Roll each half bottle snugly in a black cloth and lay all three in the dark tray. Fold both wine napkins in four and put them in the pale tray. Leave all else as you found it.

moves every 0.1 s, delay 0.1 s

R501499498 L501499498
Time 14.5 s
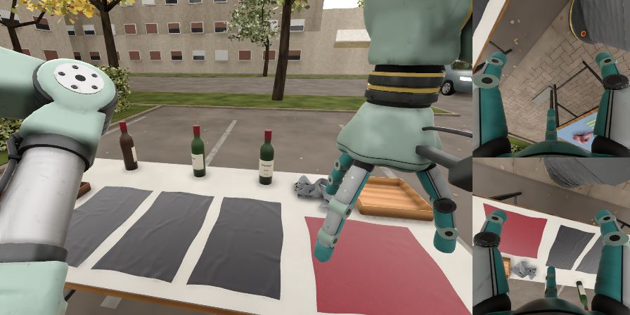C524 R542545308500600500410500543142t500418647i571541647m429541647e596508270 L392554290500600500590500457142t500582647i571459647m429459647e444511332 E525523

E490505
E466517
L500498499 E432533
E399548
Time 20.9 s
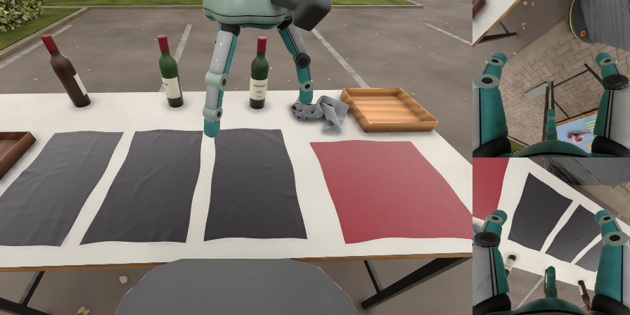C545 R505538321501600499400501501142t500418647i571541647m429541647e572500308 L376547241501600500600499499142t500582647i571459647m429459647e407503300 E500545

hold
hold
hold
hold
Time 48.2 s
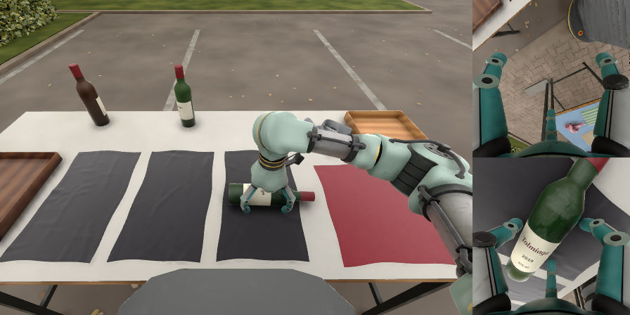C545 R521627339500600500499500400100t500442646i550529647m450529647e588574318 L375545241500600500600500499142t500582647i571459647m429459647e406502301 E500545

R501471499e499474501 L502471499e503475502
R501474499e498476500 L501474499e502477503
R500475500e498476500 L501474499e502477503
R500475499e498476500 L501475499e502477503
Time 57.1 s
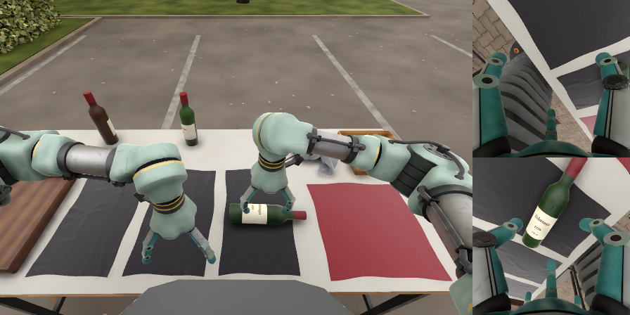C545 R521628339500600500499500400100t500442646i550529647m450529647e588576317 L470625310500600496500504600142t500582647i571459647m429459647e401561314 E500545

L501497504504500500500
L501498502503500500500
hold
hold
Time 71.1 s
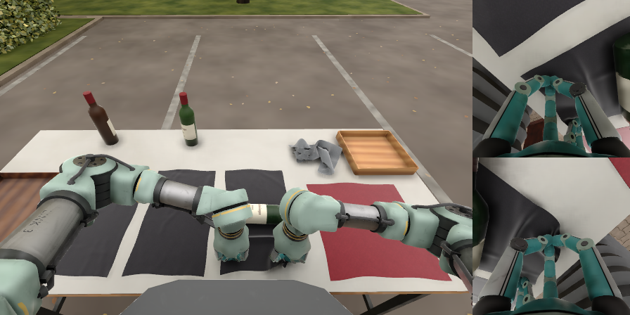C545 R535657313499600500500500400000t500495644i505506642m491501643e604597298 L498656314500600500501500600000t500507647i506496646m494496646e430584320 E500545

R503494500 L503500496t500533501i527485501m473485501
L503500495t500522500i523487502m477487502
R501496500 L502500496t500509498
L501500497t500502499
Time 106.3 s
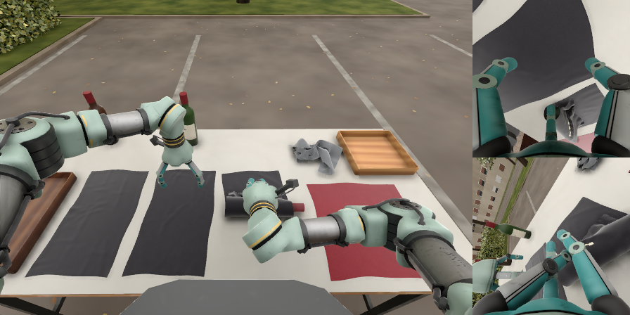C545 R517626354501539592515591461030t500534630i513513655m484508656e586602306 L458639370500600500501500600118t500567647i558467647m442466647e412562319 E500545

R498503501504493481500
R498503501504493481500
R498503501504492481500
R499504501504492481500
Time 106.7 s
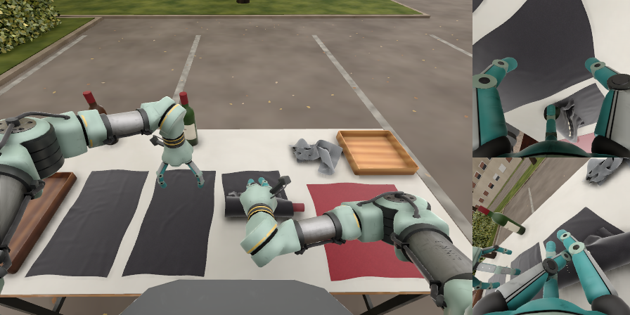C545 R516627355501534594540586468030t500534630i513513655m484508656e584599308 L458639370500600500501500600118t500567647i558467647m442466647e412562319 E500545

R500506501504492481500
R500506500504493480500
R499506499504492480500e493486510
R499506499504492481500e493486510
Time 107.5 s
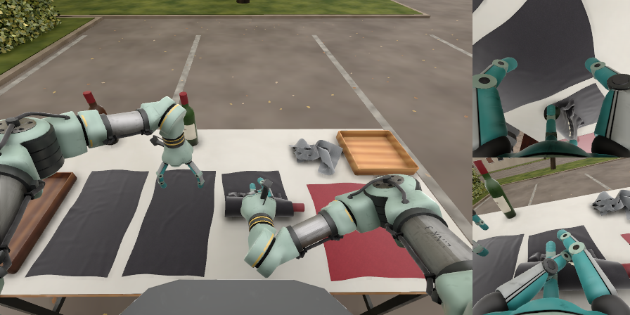C545 R515633356497524597580558488030t500534630i513513655m484508655e580592313 L458640370500600500501500600118t500567647i558467647m442466647e412563319 E500545

R500507498502495489500
R501504499502497492500
hold
hold
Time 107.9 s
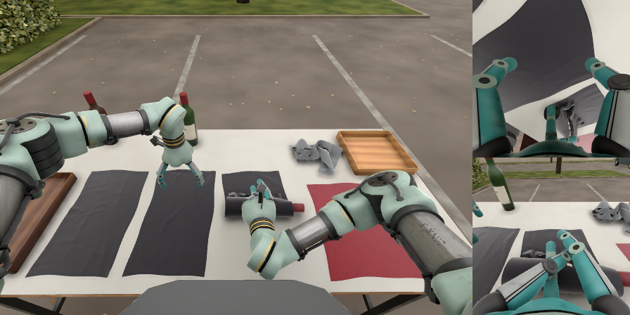C545 R515636356496522597587549493030t500534630i513513655m484508655e579591314 L458640370500600500501500600118t500567647i558467647m442466647e412563319 E500545

hold
R500499498
R500500498
R500502499
R500502499
R500503499
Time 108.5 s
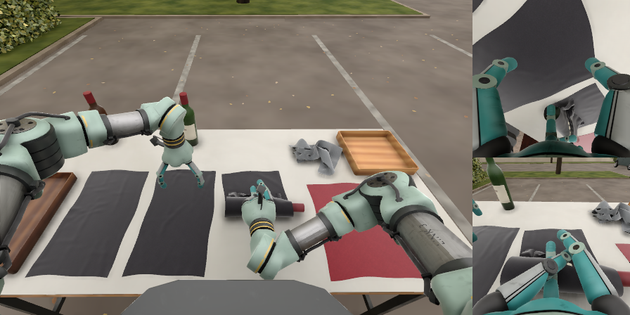C545 R515636356496522597587549493030t500534630i513513655m484508655e578592314 L458640370500600500501500600118t500567647i558467647m442466647e412563319 E500545

R501502499
R501502499500499499500
R501502499
R500502499
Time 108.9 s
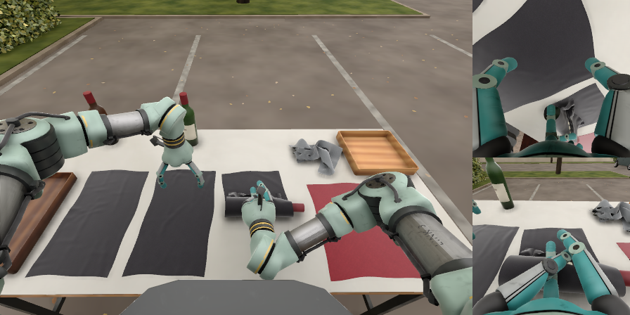C545 R515638356495523597587549493030t500534630i513513655m484508655e578592314 L458640370500600500501500600118t500567647i558467647m442466647e412563319 E500545

R500503498
R500503498
R500503499
R500502499
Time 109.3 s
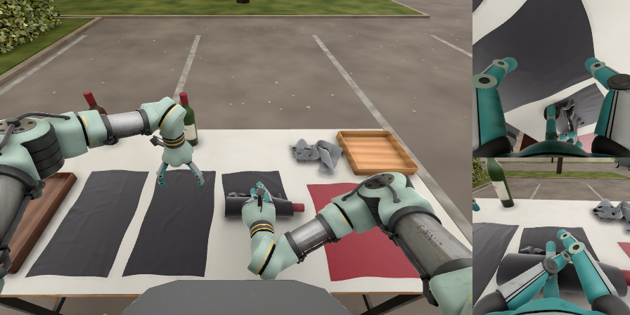C545 R515639356495523597587548493030t500534630i513513655m485508655e578593314 L458640370500600500501500600118t500567647i558467647m442466647e412563319 E500545

R501502499
R501503498
R501504499
R500498499m497502501
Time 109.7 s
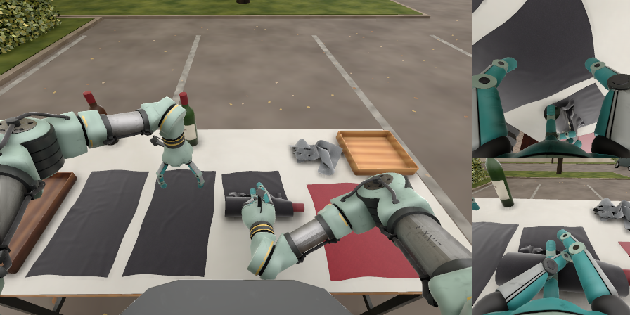C545 R515640356495522597587548493027t500534630i513513655m488506655e578593314 L458640370500600500501500600118t500567647i558467647m442466647e412563320 E500545

Rm495503501
hold
Rm495502501
Rm495503501
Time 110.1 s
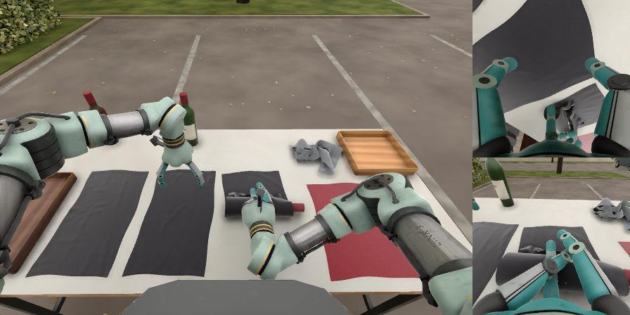C545 R515639356495523597587548493029t500534630i513513655m486507655e578593314 L458640370500600500501500600118t500567647i558467647m442466647e412563319 E500545

hold
R501500498m495503501
R501500496m495502501
R501500494m496502501
R501501492
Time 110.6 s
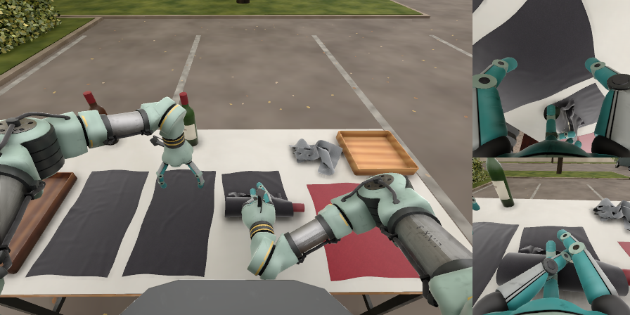C545 R515639355495523597587548493029t500534630i513513655m486507655e578593313 L458640370500600500501500600118t500567647i558467647m442466647e412563319 E500545

R501501490
R500501488
R500501488
R501501489m495502502
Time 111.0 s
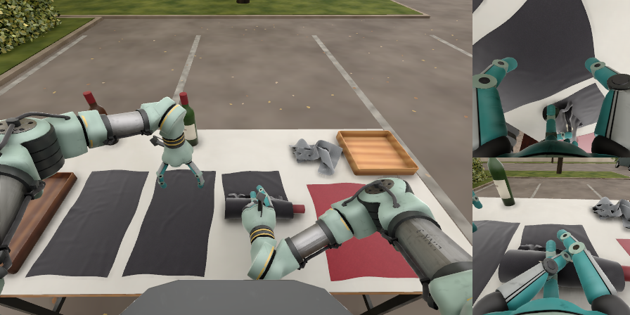C545 R515640352495523597587548493028t500534630i513513655m487507655e579596312 L458640370500600500501500600118t500567647i558467647m442466647e412563320 E500545

R501501489
R501501489m494503502
R500500489m497502501
R501500489m499500500
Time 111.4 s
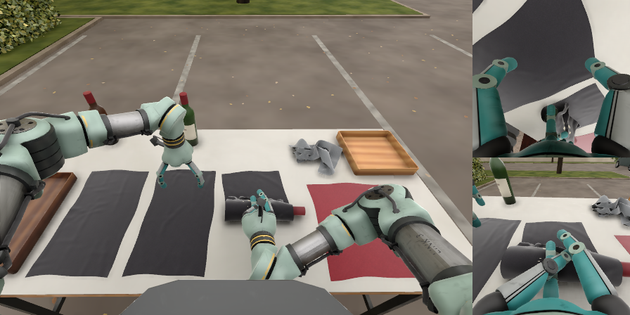C545 R515640348495523597587548493030t500534630i513513655m484508656e579598310 L458640370500600500501500600118t500567647i558467647m442466647e412563319 E500545

R501500489
R501500489m498501500
R500499490m494504501
R500499491
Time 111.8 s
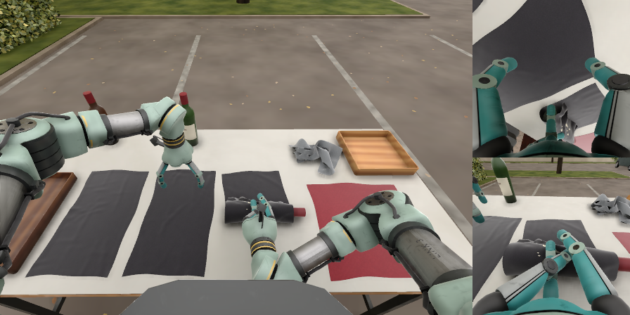C545 R515640345495523597587548493029t500534630i513513655m486507655e580601308 L458640370500600500501500600118t500567647i558467647m442466647e412563319 E500545

R500499494
Rm494504501
hold
hold
Rm495503501
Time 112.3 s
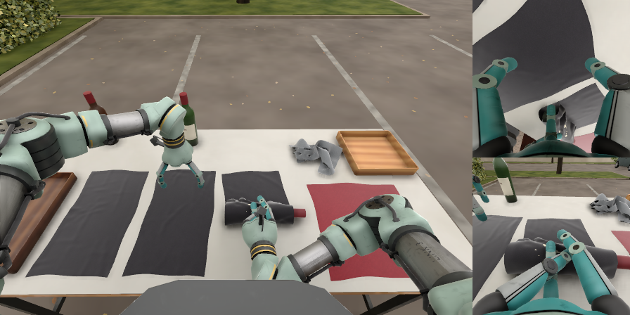C545 R515640344495522597587548493030t500534630i513513655m485507655e580602308 L458640370500600500501500600118t500567647i558467647m442466647e412563320 E500545

R501500500m496503501
R501501502
R501501506
R500501510
R500500512m495503502
R500500513
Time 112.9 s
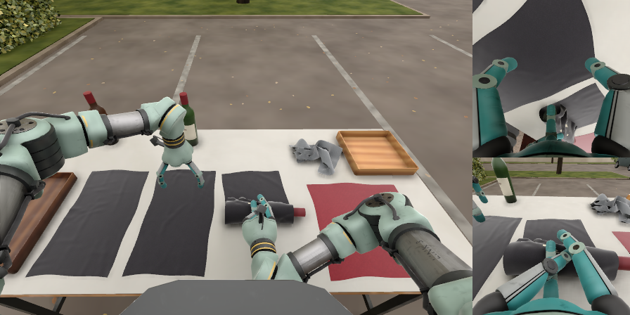C545 R515640346495522597587548493028t500534630i513513655m488507654e579600309 L458640370500600500501500600118t500567647i558467647m442466647e412563320 E500545

R501501513m493504502
R501501514m491505502
R500500513
R500500513m489506503
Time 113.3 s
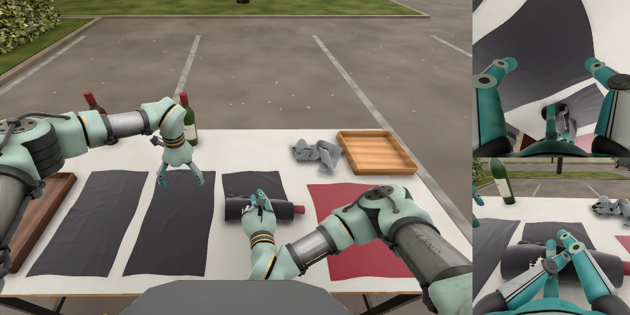C545 R515640351495522597587548493027t500534630i513513655m489506655e579597311 L458640370500600500501500600118t500567647i558467647m442466647e412563320 E500545

R500501513m488506503
R501501513
R501501513m488505502
R500501513m488505502
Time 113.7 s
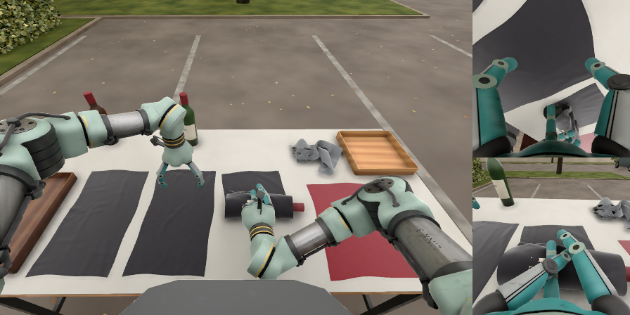C545 R515640357495522597587548493030t500534630i513513655m485508656e578593314 L458640370500600500501500600118t500567647i558467647m442466647e412563320 E500545

R500501512
R500501512m491504501
R500501512m490504501
R500501513
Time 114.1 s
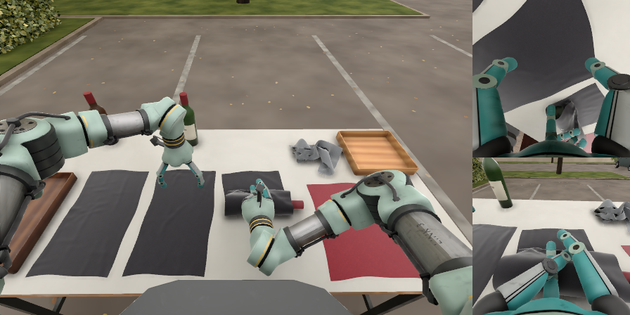C545 R515640362495522597587548493030t500534630i513513655m485508656e577590315 L458640370500600500501500600118t500567647i558467647m442466647e412563320 E500545

R500502511
R500502509
R500502506
hold
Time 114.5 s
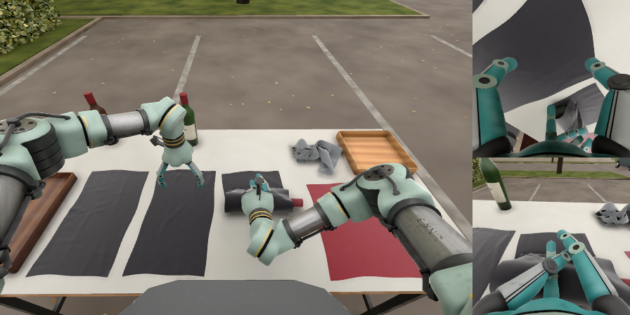C545 R515639366495523597587548493030t500534630i513513655m484509656e577587317 L458640371500600500501500600118t500567647i558467647m442466647e412563320 E500545

hold
Rm490503501
Rm491503501
Rm491502501
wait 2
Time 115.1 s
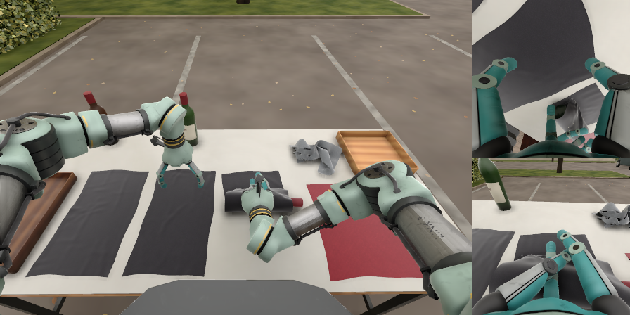C545 R515639366495523597587548493030t500534630i513513655m485508655e576587317 L458640371500600500501500600118t500567647i558467647m442466647e412563320 E500545

Rm491502501
hold
Rm491502501
Rm492502502
hold
Rm492503502
Rm492503501
hold
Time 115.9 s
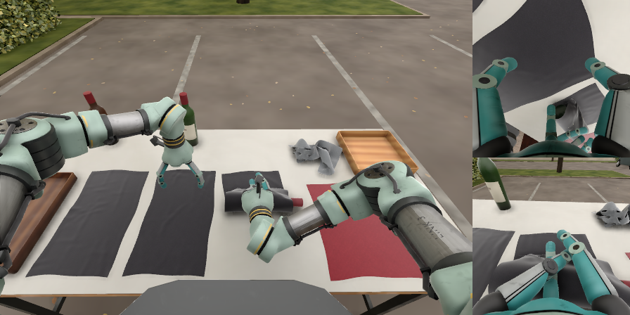C545 R515639366495523597587548493031t500534630i513513655m484508656e576587317 L458640370500600500501500600118t500567647i558467647m442466647e412563320 E500545

hold
Rm492503501
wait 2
R500504497
R501504494m492504502
R501504490
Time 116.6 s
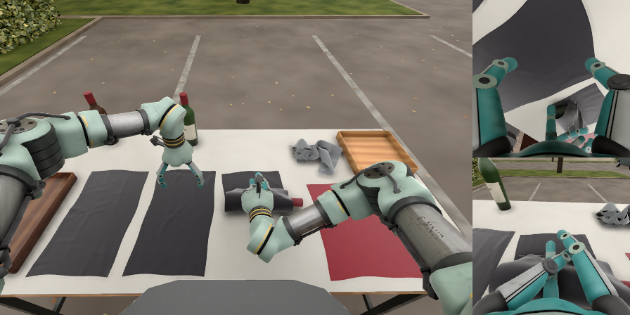C545 R515639366495523597587548493030t500534630i513513655m485507655e577587317 L458640371500600500501500600118t500567647i558467647m442466647e412563320 E500545

R501504487
R500504486
R500503485m492504501
R501503485
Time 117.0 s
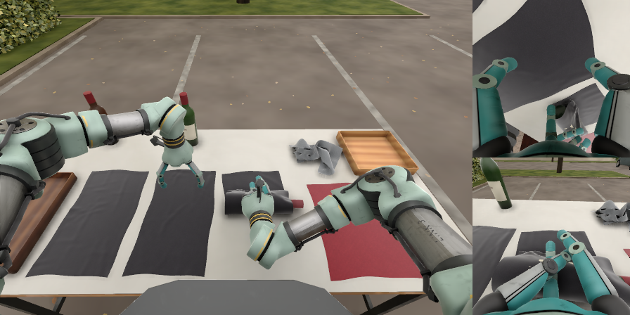C545 R515640362495523597587548493030t500534630i513513655m485507656e578591315 L458640370500600500501500600118t500567647i558467647m442466647e412563320 E500545

R501503484m491505502
R501504484
R501504485m490507502
R501503486m492506501
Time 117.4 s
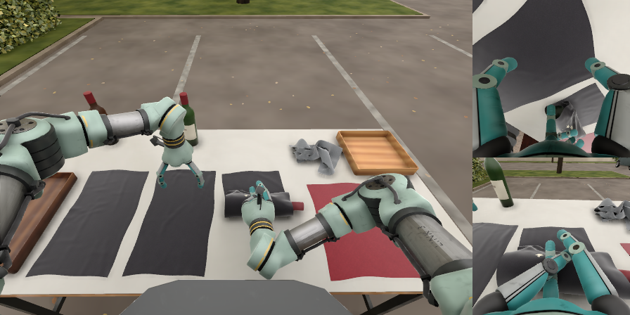C545 R515640357495523597587548493029t500534630i513513655m485506656e579594313 L458640370500600500501500600118t500567647i558467647m442466647e412563320 E500545

R501503485m492506501
R501503485m488509503
R501503485
R501503485m487510503
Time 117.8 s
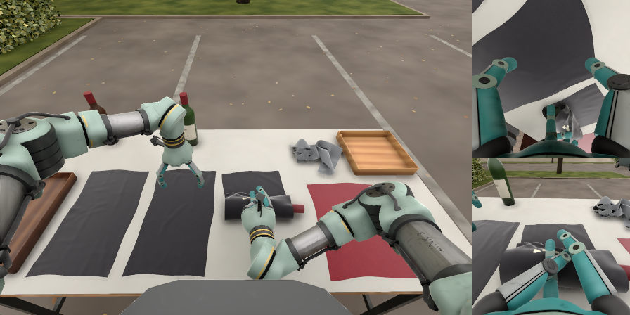C545 R515640352495522597587549493028t500534630i513513655m487505655e579598311 L458640370500600500501500600118t500567647i558467647m442466647e412563320 E500545

R501503486m488509502e499507496
R502503486m488510502e499507496
R501503486e499507496
R501503487m488509503
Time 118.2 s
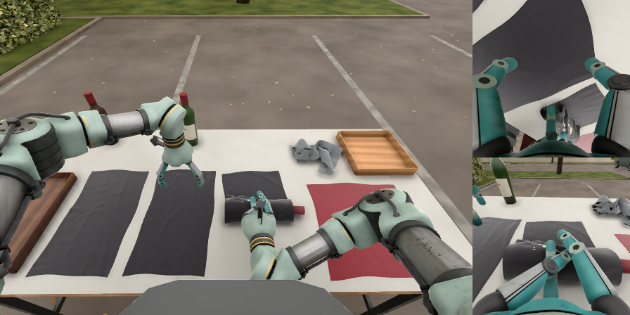C545 R515640347495522597587549494028t500534630i513513655m487506654e580601309 L458640370500600500501500600118t500567647i558467647m442466647e412563320 E500545

R501502490
hold
Rm487509503
Rm486510503
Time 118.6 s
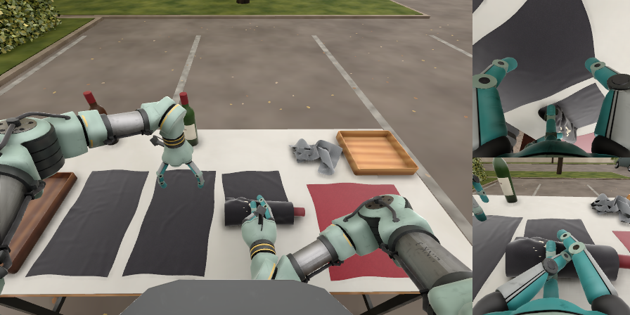C545 R515640344495522597587548494029t500534630i513513655m486507655e580602308 L458639370500600500501500600118t500567647i558467647m442466647e412563320 E500545

hold
Rm486510502
hold
Rm485510502
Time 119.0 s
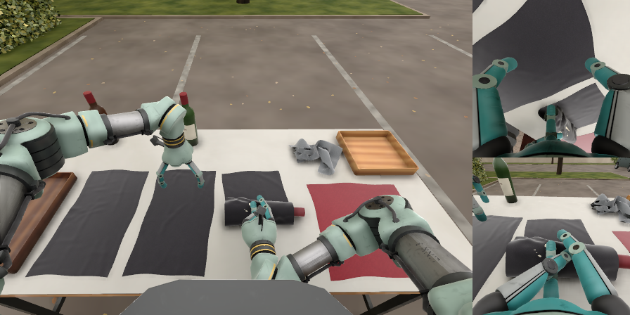C545 R515640344495522597587548494029t500534630i513513655m486508655e580603307 L458639370500600500501500600118t500567647i558467647m442466647e412563320 E500545

Rm486509503
Rm485510503
hold
hold
Rm485509503
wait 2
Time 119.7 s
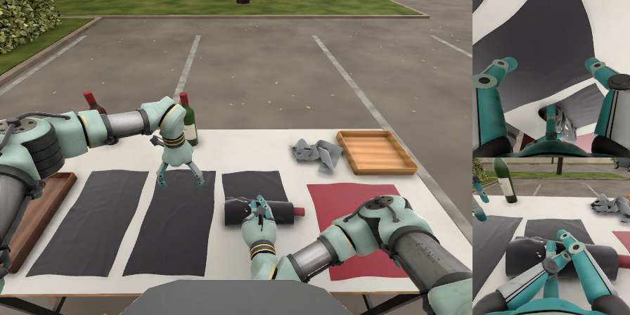C545 R515640344495522597587548494029t500534630i513513655m486508655e580603307 L458639371500600500501500600118t500567647i558467647m442466647e412563320 E500545

Rm484510502
hold
hold
Rm481512502
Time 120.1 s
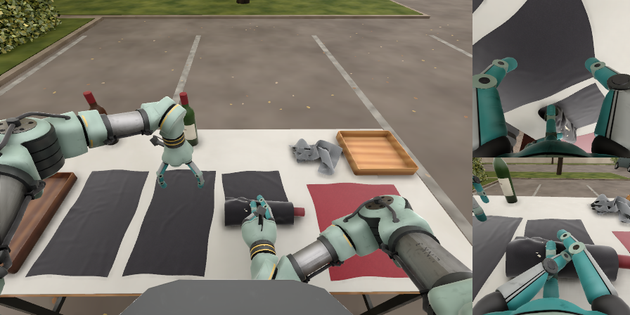C545 R515640344495522597587548494029t500534630i513513655m486508656e580603308 L458639371500600500501500600118t500567647i558467647m442466647e412563320 E500545

Rm481511502 L502498499t500505500i504498500m496498500
L505497499t500513500i511493500m488494500
Rm480512502 L510496500t500514500i512493500m488493500
L515495501
Rm479512501 L520494501
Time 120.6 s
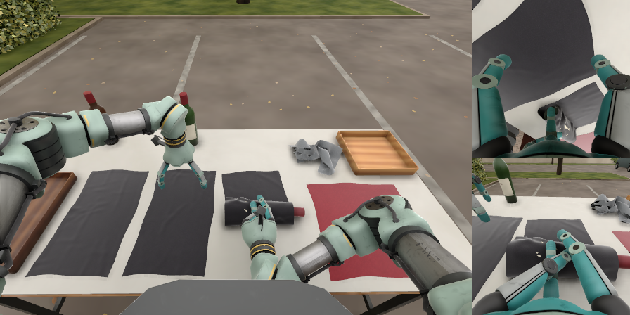C545 R515640344495522598587548494030t500534630i513513655m485508656e580603308 L461639371500600500501500600142t500580647i570460647m430460647e415562321 E500545

Rm479513501 L526493502
Rm478513501 L530493502500501500500
Rm478513501 L532493502
Rm478513500 L532494501
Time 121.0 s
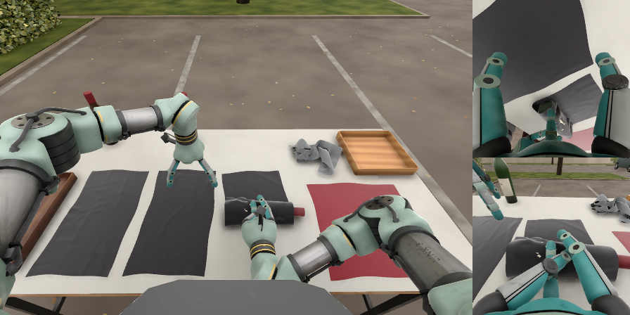C545 R515640345495522598587548494030t500534630i513513655m485508656e580603308 L470637372500600500501500600142t500582647i571459647m429459647e422562323 E500545

Rm480512500 L532495500
Rm483510499 L532497500500501500500
Rm484510500 L532498500
L533499500
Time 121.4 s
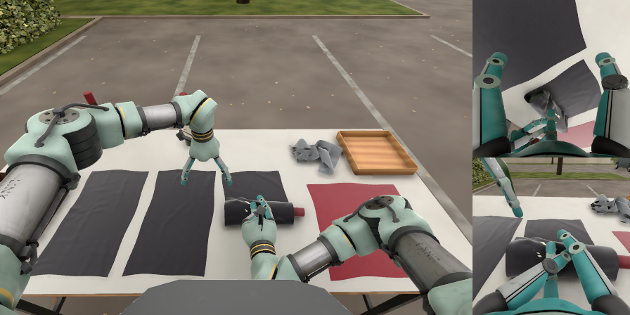C545 R515640344495522597587549494030t500534630i513513655m485508652e580603308 L481636372500600500502500600142t500582647i571459647m429459647e432561326 E500545

Rm484510503 L534501500
R501503500m484510505 L536502500
L536503499501500500500
Rm484510506 L536504499
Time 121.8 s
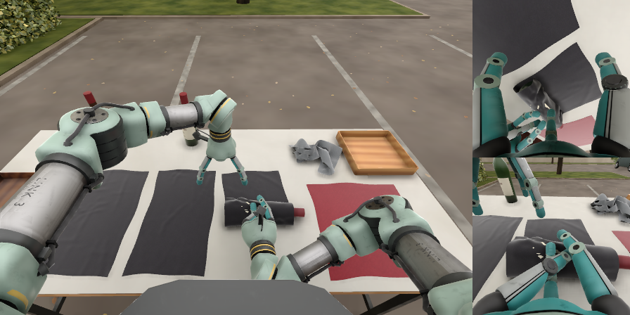C545 R515640344495522597587549494030t500534630i513513655m485508651e580603308 L494636373500600499502501600142t500582647i571459647m429459647e444563327 E500545

L534505499
Rm485510505 L531506499
L527507499
Rm486510504 L523510499
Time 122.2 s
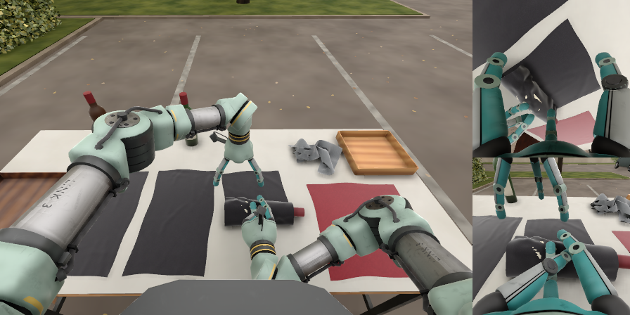C545 R515640344495522597587549494030t500534630i513513655m485507654e579602308 L506639372500600500502500600142t500582647i571459647m429459647e456565326 E500545

Rm487509503 L520515498
Rm486510503 L516520498
Rm487510503 L512526497
L507529497
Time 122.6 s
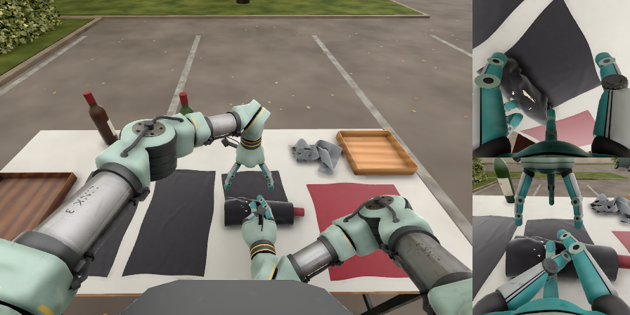C545 R515640344495522597587549494029t500534630i513513655m485507655e579603307 L513645372500600500502500600142t500582647i571459647m429459647e465570324 E500545

L503527497
Rm486511503 L500522497
Rm485511503 L499516497
Rm485512503 L499511496
